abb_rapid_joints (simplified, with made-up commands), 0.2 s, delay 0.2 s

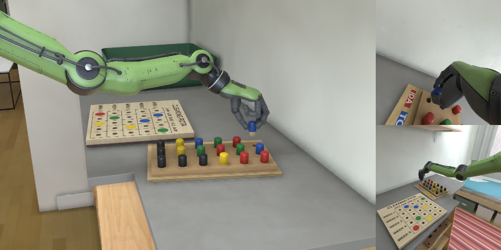R joints 43 39 44 -51 37, 614 -640 887, 13 -19 -97, 56 -80 23, 16, tips 15 30 124, 23 60 125, 6 61 125, -10 40 60. Torso joints 680. Base. Camera -363 -1194 1299, 73 58 -35, 62 -79 -1
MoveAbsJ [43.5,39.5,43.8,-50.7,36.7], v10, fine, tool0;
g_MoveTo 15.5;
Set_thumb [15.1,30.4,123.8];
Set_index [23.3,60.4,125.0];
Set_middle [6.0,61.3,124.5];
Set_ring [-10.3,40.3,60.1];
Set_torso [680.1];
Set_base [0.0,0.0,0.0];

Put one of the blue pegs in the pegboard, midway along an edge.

MoveAbsJ [31.4,36.6,72.3,-67.4,41.3], v600, fine, tool0;
g_MoveTo 0.0;
Set_thumb [16.1,40.4,121.8];
Set_index [22.5,54.4,124.1];
Set_middle [6.0,57.3,123.5];
Set_ring [-10.3,41.3,57.1];
Set_base [-0.1,0.0,0.0];
